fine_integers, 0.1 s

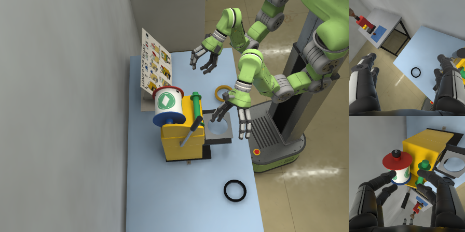R 510 -30 494, 68 28 -68, -73 20 -65, 44, tips 18 -30 146, 18 30 147, -18 30 147, -18 -30 147. L 517 332 573, 47 53 -70, 38 -84 -38, 126, tips 18 74 147, 18 -74 147, -18 -74 147, -18 74 147. Base. Camera 810 811 1667, -9 -48 -87, -95 30 -7
51030,-3039,49401,-15836,17343,-3543,4416,1820,-2979,14620,1842,3037,14663,-1842,3032,14700,-1842,-3049,14693,51732,33162,57316,-24885,-3521,-8039,12610,1842,7398,14659,1842,-7405,14655,-1842,-7403,14656,-1842,7404,14656,0,0,0

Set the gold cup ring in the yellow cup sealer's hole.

51221,-2975,49398,-15881,17321,-3516,4405,1820,-2926,14551,1842,3043,14657,-1842,3027,14706,-1842,-3041,14698,53359,28814,56813,-25215,-2127,-7669,12610,1842,7400,14657,1842,-7408,14653,-1842,-7408,14653,-1842,7408,14653,-6,-5,-3
